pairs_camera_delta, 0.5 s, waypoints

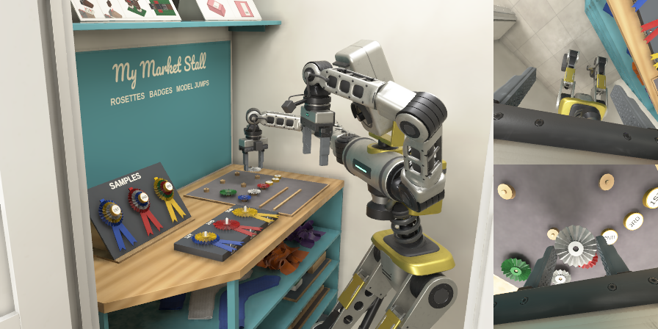R 27 9 2100, 0 96 28, 85 -15 50, 58. L 177 -25 1334, 0 96 28, -24 -27 93, 110. Base. Camera 1533, 0 -96 -27

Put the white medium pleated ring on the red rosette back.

R: position x=-37 y=+51 z=-183 rotation rx=-0.3 ry=+0.0 rz=+0.0 grip=-1 | L: position x=+0 y=+0 z=+0 | base forward=+0 left=+0 turn_left=+0.0
